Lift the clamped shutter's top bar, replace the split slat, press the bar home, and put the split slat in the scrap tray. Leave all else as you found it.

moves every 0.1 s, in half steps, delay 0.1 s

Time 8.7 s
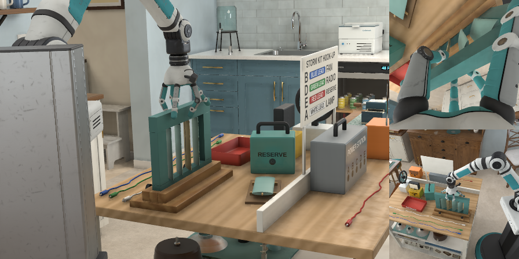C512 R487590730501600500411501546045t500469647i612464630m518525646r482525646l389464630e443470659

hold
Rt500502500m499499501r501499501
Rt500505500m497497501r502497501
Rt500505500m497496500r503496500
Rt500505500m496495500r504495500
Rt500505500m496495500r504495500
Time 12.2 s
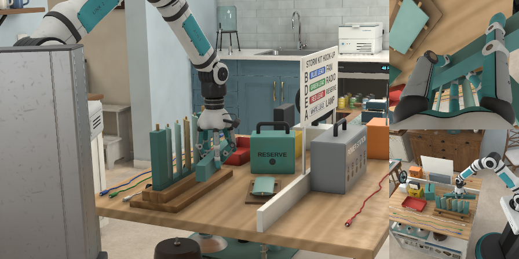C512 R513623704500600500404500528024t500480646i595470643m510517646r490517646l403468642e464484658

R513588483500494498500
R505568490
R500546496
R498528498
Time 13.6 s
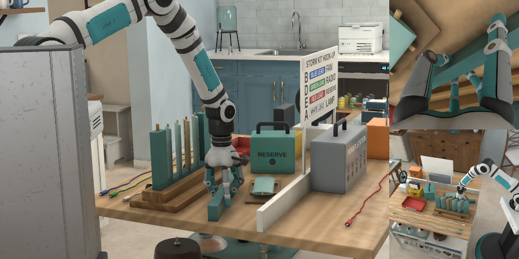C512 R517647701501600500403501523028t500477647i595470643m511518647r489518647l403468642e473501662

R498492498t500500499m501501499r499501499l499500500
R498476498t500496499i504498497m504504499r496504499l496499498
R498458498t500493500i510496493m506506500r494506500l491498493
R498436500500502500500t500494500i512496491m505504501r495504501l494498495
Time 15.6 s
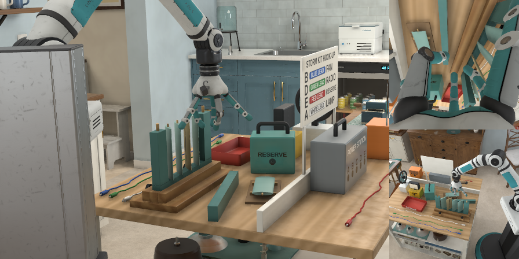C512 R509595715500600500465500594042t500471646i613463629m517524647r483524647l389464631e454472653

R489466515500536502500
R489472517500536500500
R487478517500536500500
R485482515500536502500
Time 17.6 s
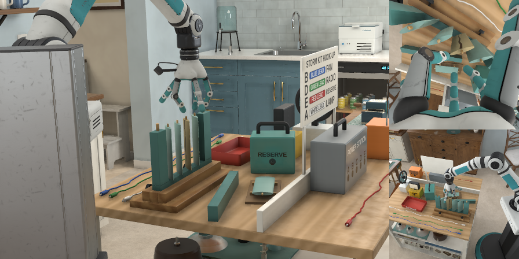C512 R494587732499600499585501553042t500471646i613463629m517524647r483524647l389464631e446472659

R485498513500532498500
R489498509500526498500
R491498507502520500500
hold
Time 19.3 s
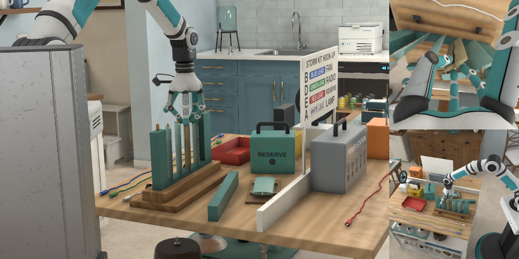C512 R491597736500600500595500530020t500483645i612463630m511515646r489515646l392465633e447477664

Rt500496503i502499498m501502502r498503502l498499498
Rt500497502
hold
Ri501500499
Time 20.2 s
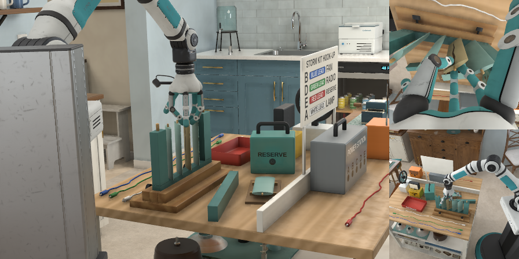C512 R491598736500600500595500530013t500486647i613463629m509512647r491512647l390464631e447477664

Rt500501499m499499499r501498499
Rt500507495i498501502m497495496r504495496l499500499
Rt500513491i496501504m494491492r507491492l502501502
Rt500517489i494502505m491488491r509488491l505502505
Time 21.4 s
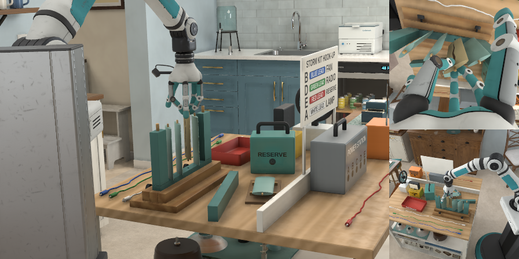C512 R491588734500600500595500530007t500489646i599468640m507510646r493510646l402468641e445472660

R522480424
R527488416i495502502m493488492l505501502
R527490414l504501502
R529494418502506500500
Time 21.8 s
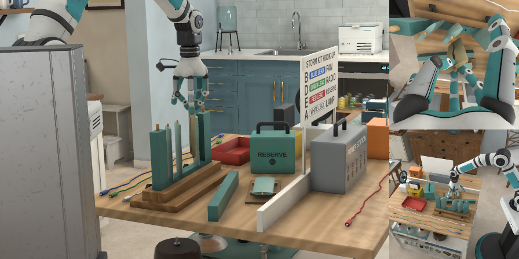C512 R496583719500600501595500530007t500489646i592470644m507510646r493510646l408470643e445465651

R534500427506516498500
R539504439510524497500
R540510451512530499500
R541512459514532499500
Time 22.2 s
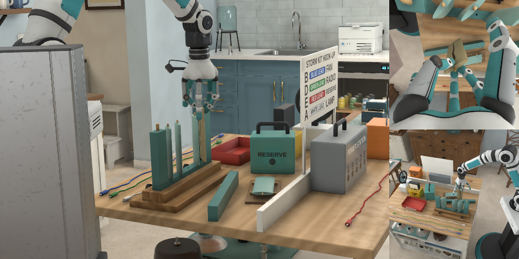C512 R504583704501600505598498520007t500489646i589471645m507510646r494510646l410471645e445461642

R541512461516532499500r506488493
R541512461516534499500
R541512459516534501500
R541512461518532501500
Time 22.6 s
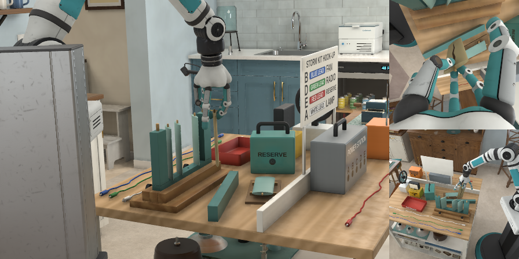C512 R514587695504598518600497492007t500489646i589471645m507510646r493510646l411471645e450460635

R541512461518532501500
R539512461518532503500
R539512461518532505500
R541512461518532505500
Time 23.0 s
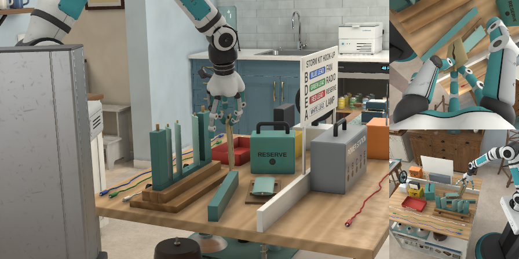C512 R522589688507596528596502471007t500489646i589471645m507510646r493510646l411471645e453461632

R541512461520530506500
R539514461519530508500
R539514461519530510500
R541512463519530510500
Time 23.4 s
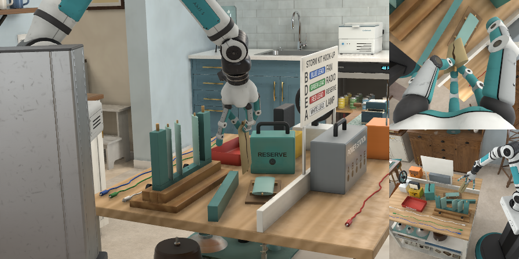C512 R532593680509591539586513450007t500489646i589471645m507510646r493510646l411471645e459463627

R541512463519530510500
R539512463519530512500
R539512461519528512500
R539512461521528512500
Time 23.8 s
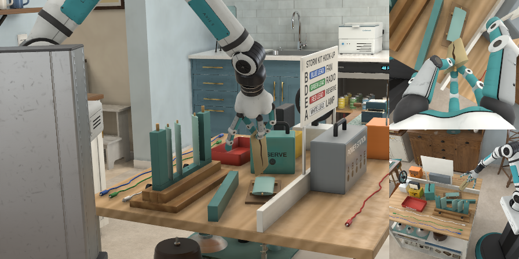C512 R541596672512586550571528435007t500489646i589471645m507510646r493510646l411471645e466467623

R539514463521528514500
R539514463521526516500
R539512463521526516500t500515491m494488492r506488492
R539512463521526516500
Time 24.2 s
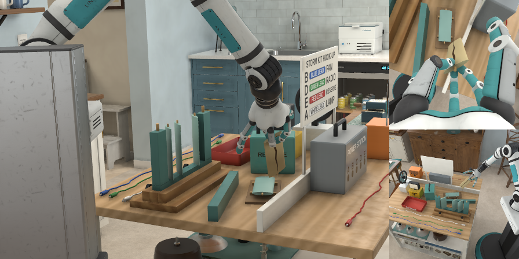C512 R550599664514579560552545428007t500489646i589471645m507510646r493510646l411471645e474473617

R539514463521524516500
R539518461521524518500
R537524461521524518500
R535530459521524518500
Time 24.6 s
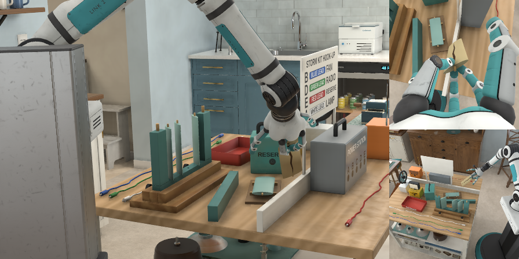C512 R560602656517571569531562428007t500489646i589471645m507510646r493509646l411471645e482481611

R535536459522522520500
R536542457522522522500
R534548455520522522500
R532552454520520520500
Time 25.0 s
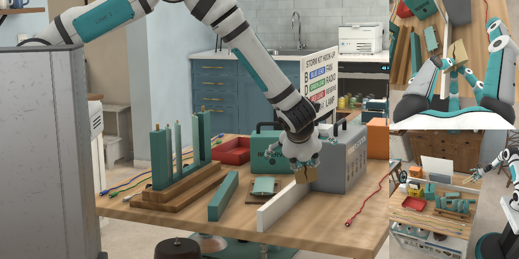C512 R568610648519562576508577436007t500489646i589471645m507509646r493509646l411471645e490494603

R532558456520518520500
R523560468515514515500
R509558485507506509500
R500546498502502502500
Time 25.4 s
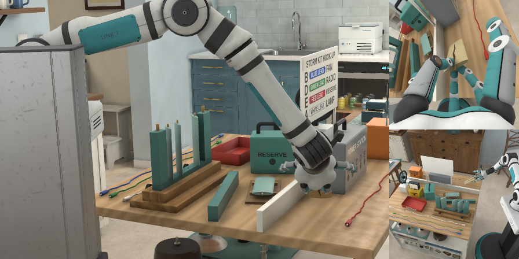C512 R575622639520554582489584448007t500488646i589471645m507509646r493509646l411471645e496511596

R498532502t500516490m495488493
R498516502
hold
hold
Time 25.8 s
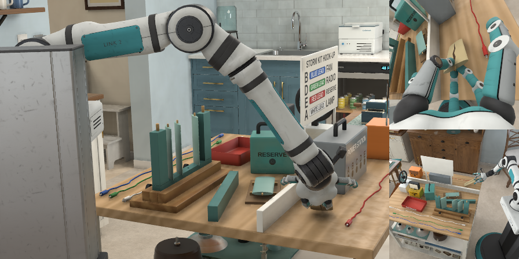C512 R575630638520553582487585449007t500489646i589471645m507509646r493509646l411471645e498518596

hold
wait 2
R496498504
hold
hold
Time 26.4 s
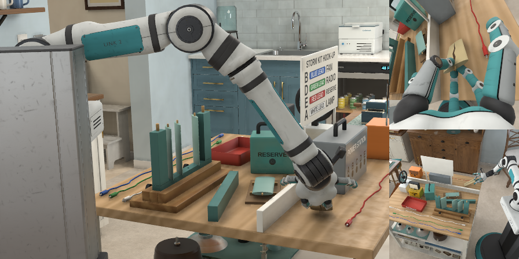C512 R575630639520553582487585448007t500489646i589471645m507509646r493509646l411471645e498518596

hold
R498504498t500508496m497494497r503494497
R497512494t500499500m500499500r500499500
R497514494m500501500r500501500
R496514496m500500499r500500499
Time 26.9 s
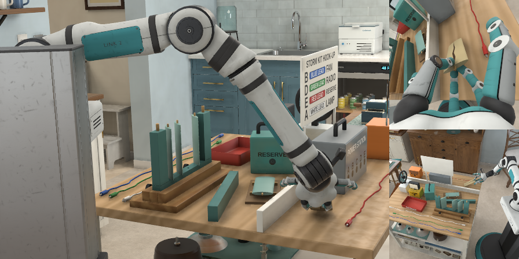C512 R575631638520553582487585448009t500488647i589471645m507510646r493510647l411471645e498519595

R496514498t500500499m501501499r499501499
R496514498t500499499i502499499l498500499
R498512498t500495500i503499499m503504500r497504500l497499499
R498512500t500490500i513496493m506507500r494507500l488496493
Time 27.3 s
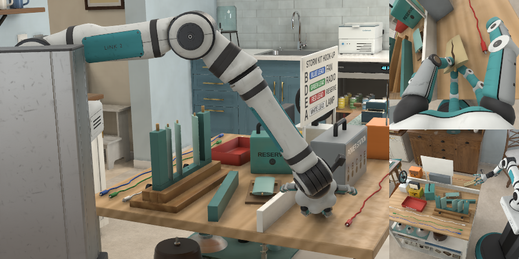C512 R575635637520553582487585448012t500486646i589471645m508511646r492511646l410471645e499522595

R498512500t500489501i516495490m507509501r493509501l485495491
R498512500t500489500i515495490m507510501r493510501l487496491
R498512502t500490500i511496492m507510501r493510501l489496491
R498510502t500489500i508497494m507510500r493510500l492497493
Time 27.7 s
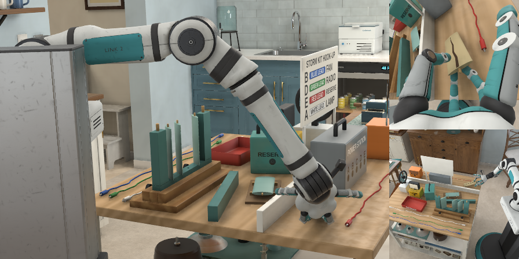C512 R575638637520553582487585448037t500473647i606466635m516521647r485521647l395466636e499526594

R498510502t500489500m507510500r493510500
R498510502t500489500m507510500r493510500l496499497
R498508502t500489500i502500498m507509500r493510500
R498504502t500489500m507509500r493510500
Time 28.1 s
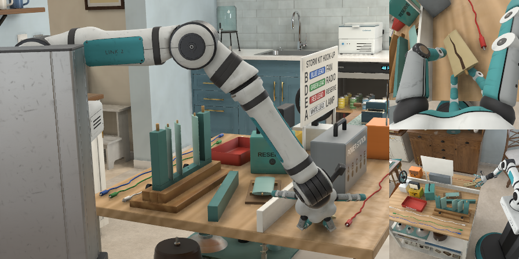C512 R575641637520553582487585448062t500461647i611464631m523532647r477531647l388463630e499527595

Rt500489500i503499497m507509500r493509500
R500494502t500489500m507510500r493509500
R500492502t500489500m507510500r493509500
R498490502t500489500m507510500r493510500
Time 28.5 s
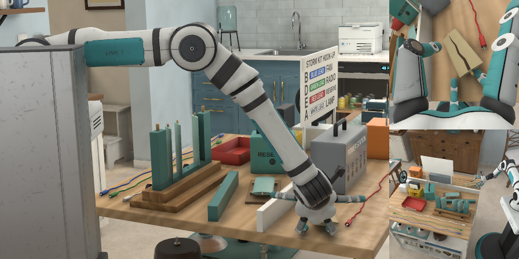C512 R575641637520553582487585448090t500447647i611464631m531543647r469542647l387463629e499528595

R496490502t500489500m507509500r493510500
R498490500t500489500m507509500r493510500
R498492500t500492500
R498492502t500495500m503505500
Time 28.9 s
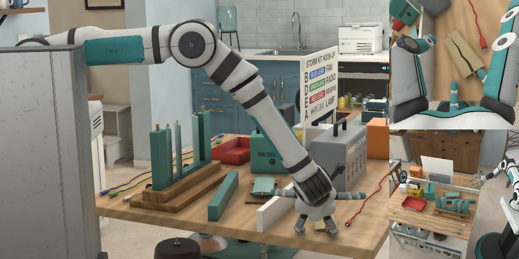C512 R575639637520553582487585448118t500433647i612464630m539554647r461554647l387463629e499526595

R498492502m502504499r497504499
R500490502m502503499r498502499
R500490502m501501500r499501500
hold
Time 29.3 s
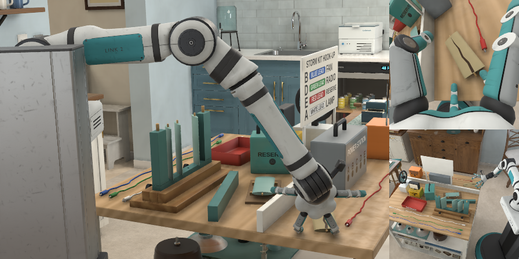C512 R575638637520553582487585448129t500428647i612464630m542559647r457559646l387463629e499525595

R498496502
Rm499499500
hold
hold
R495474492
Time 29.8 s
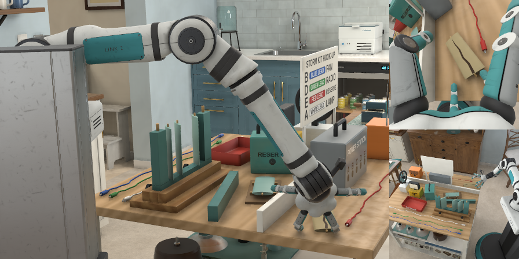C512 R575637637520553582487585448129t500428647i612464630m542558647r457559647l387463629e499524595

R489448487
R477432506504498500500
R463430537506496500500
R456440567508494501500
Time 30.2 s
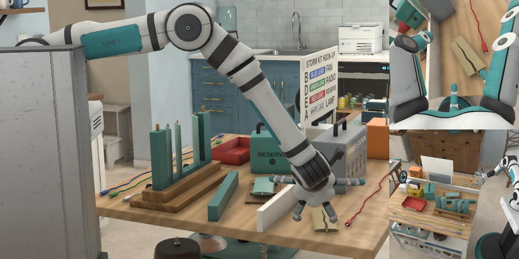C512 R573628637520552583487585449128t500428647i612464630m542558647r457559647l387463629e497515594

R453456586510494501500
R452472594508494501500
R452478596506496500500
R452488600504496498500
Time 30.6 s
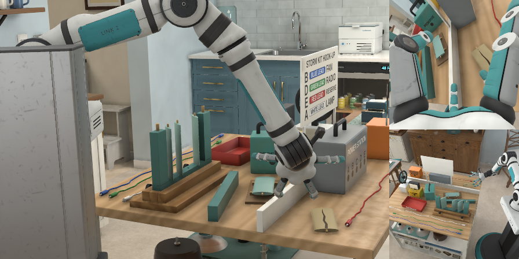C512 R563618654517547586489588454128t500428647i612464630m542558647r457559647l387463629e495504603

R454496601504496496500
R456502601504496496500
R458510599
R460524595500498498500
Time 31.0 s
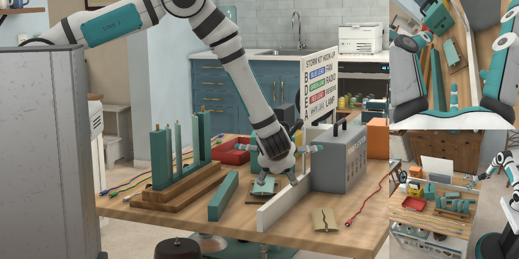C512 R553617676515545588492590456128t500428647i612464630m542558647r457559647l387463629e493500615

R465536587
R474536568
R482532545502500500500
R490518519
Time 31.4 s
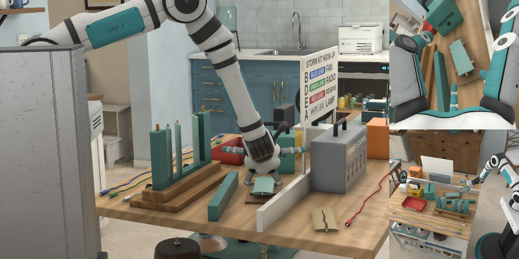C512 R546624695515545588493590456128t500428647i612464630m542558647r457559647l387463629e493505628

hold
R498496498
hold
hold
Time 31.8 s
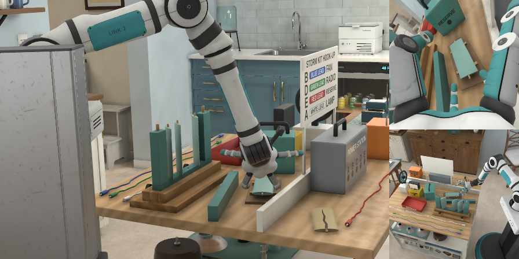C512 R545626697515544589493590457128t500428647i612464630m542558647r457559647l387463629e493507630

hold
hold
R498498498
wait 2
R501512510
R504524522
R504530526
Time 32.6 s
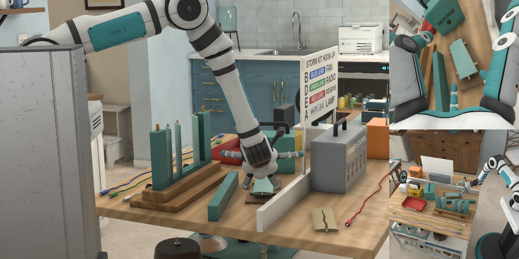C512 R545628699514544589493590457128t500428647i612464630m542558647r457559647l387463629e493508630

R502524524500500498500
R501518516
R499512510
R500510506
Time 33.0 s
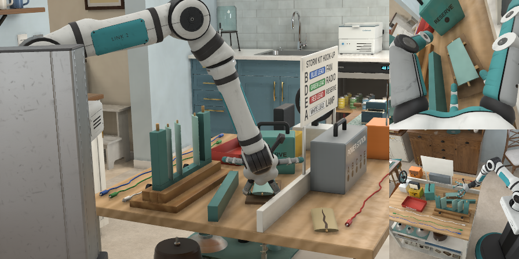C512 R546634704514544589493590457128t500428647i612464630m542558647r457559647l387463629e494515634

R500510506
hold
hold
Rr501500500
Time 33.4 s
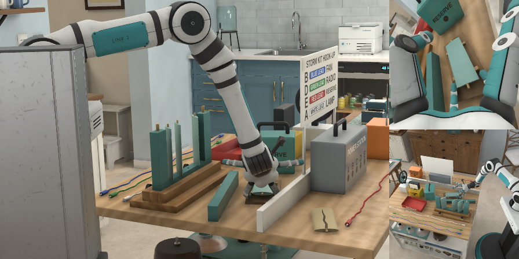C512 R547636705515544589493590457128t500428647i612464630m542558647r457558647l387463629e494517635

hold
Rt500501500i501500499m499499500r501499500
R498500498t500505500m498496500r502496500
R498502498r502496500
R498502496m497496500r503496500
R496502496t500502500m497496500r503496500
R496502496
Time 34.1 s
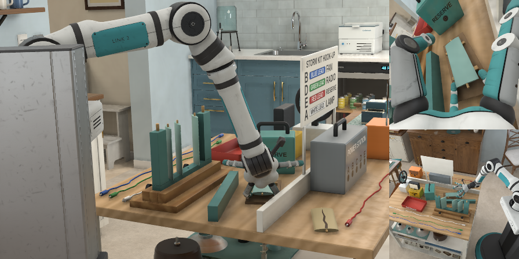C512 R547636704515544589493590457120t500433647i611464631m540555647r460555647l387463629e494517635

R498502498t500502500m497496500r503496500
R498502498t500503500m497496500r503496500
R496502496t500503500m497496500r503496500
R496502496t500503500m497496500r503496500
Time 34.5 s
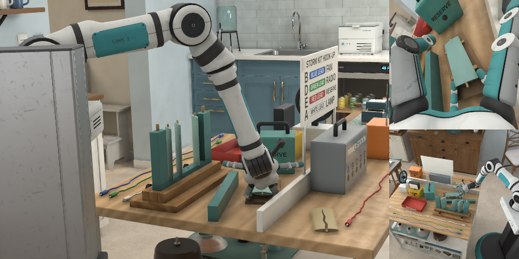C512 R547637704515544589493590457111t500435647i611464631m537550647r463551647l387463629e495518634

Rt500503500m497496500r503496500
R498500496t500503500m497496500r503496500
R498500496t500503500m497496500r503496500
R498500496t500504500m497496500r503496500
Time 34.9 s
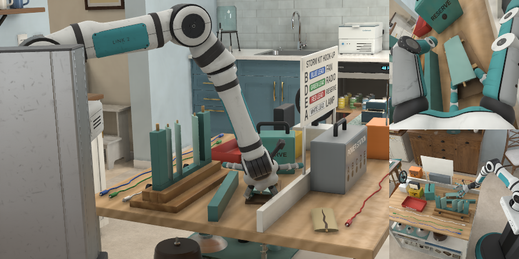C512 R546638703515544589493590457101t500439647i611464631m534546647r466546647l387463629e495519634

R496500496t500505500m497496500r503496500
R496502496t500505500m497496500r503496500
Rt500505500m497496500r503496500
R498500498t500505500m497496500r503496500
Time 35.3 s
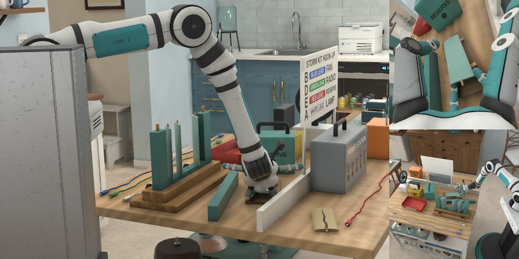C512 R546638703515544589493590457090t500444647i611464631m530542647r469542647l387463629e495519634

R498500496t500505500m497496500r503496500
R498502496t500505500m497496500r503496500
Rt500505500m497496500r503496500
R498500498t500505500m497496500r503496500
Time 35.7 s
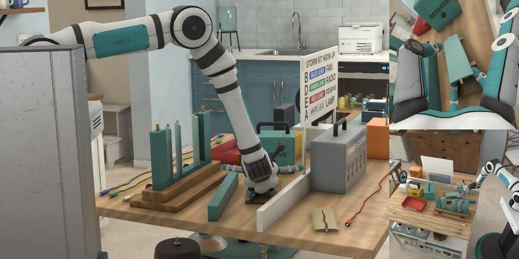C512 R546639702515544589493590457079t500450647i611464631m527537647r473538647l387463629e495520634

R498500496t500505500m497496500r503496500
R496502496t500505500m497496500r503496500
Rt500505500m497496500r503496500
R498500498t500505500m497496500r503496500
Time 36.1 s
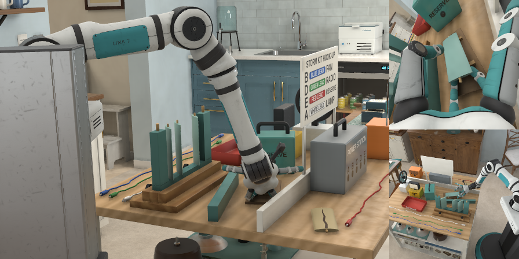C512 R546640702515544589493590457067t500456647i611464631m524532647r476533647l387463629e495520633

R498502496t500505500m497496500r503496500
Rt500505500m497496500r504495500
R496502496t500505500m497496500r504495500
R496502496t500505500m497495500r504495500
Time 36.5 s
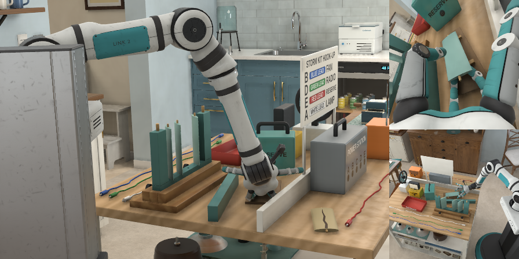C512 R546641701515544589493590457056t500462647i611464631m520528647r479528647l387463629e495521633

R498502498t500505500m497495500r504495500
R498500498t500505500m496495500r504495500
Rt500505500m496495500r504495500
R496496496t500505500m496495500r504495500
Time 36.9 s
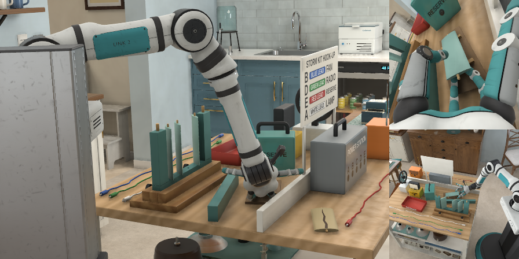C512 R546641701515544589493590457042t500469647i611464631m517523647r484522647l387463629e496521633

Rt500505500m496495500r504495500
R498494496t500505500m496495499r504495499
Rt500505500m496495499r504494499
R498494498t500505500m496495500r503495500
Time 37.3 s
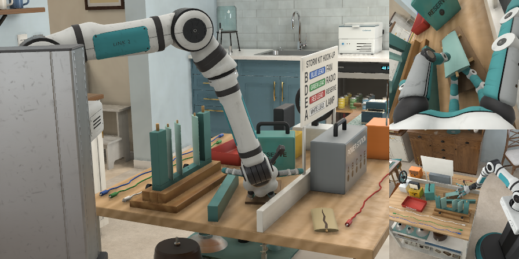C512 R546641700515544589493590457027t500476647i611464631m512516647r489516647l387463629e496521632

R496494498t500505500m497496500r503495500
R496492496t500505500m497496500r503495500
R498492496t500505500m497495500r504495500
R498492496t500505500m497495500r504495500
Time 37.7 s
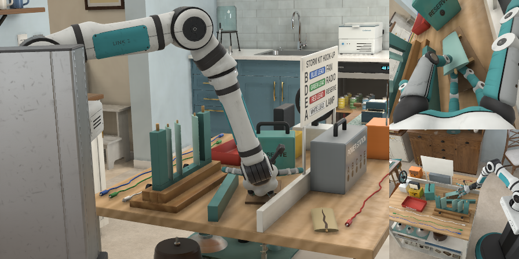C512 R546640700515544589493590457016t500481647i611464631m509512647r492511647l387463629e496520632

R498492498t500505500m496495500r504494500
R498494498t500502500m495494501r505493501
Rt500505497m496496496r504495496
R498494500t500511493i499500501m493492492r507491491l503501503
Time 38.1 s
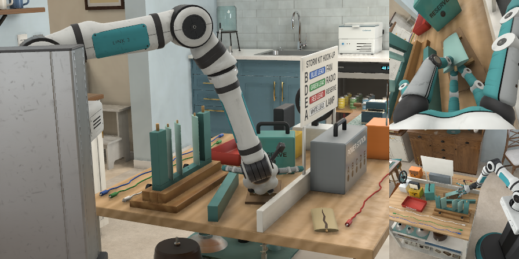C512 R546639700515544589493590457009t500484648i611464631m507509649r494508650l387463629e495519632

R498488500t500517489i496501504m490488488r510488486l506502505
R498484500i493502506r510487488l507502506
R498482500i493502506l506502505
R498476502i493502505r510487490l506502505
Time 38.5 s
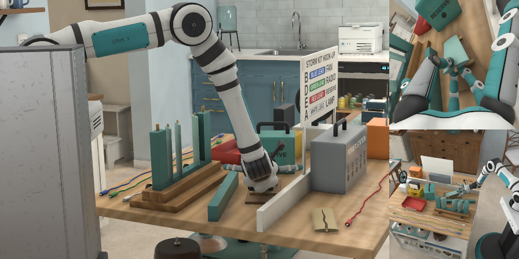C512 R546637700515544589493590457006t500487646i608465634m506508647r494507647l392465634e495517632

R498468502l506502505
R498464502i497501502l506502504
R498460504i495502503
R500460504i494502504r510488491
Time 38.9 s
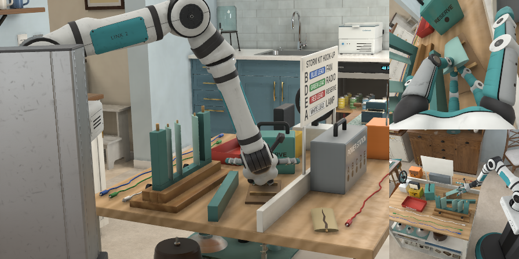C512 R546631700515544589493590457006t500486646i601467639m506508647r494507647l399467639e494512632

R500462502t500515491l504501502
R498468502i496501502r509488491l505502503
R498474502
R498484500m491487490l505502502
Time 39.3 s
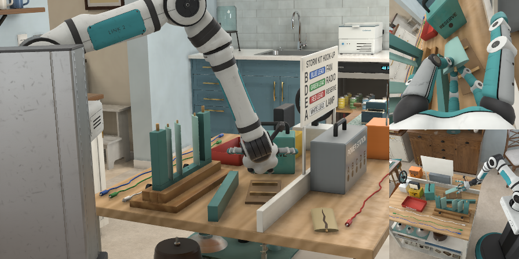C512 R546624701515544589493590457006t500487646i595469643m506508647r494507647l404469642e492506632

Ri498501501
Ri497501501l503501501
Rr509489491l502501501
R496494500i497501501
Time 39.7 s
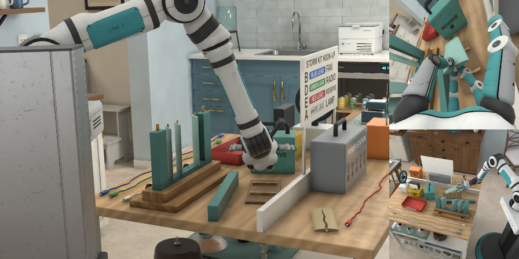C512 R546622701515544589493590457006t500487646i591470644m506508647r494507647l409471644e491504632

R486480503495496494500
R473462506489492487500
R461444509486488481500
R453434512482486476500
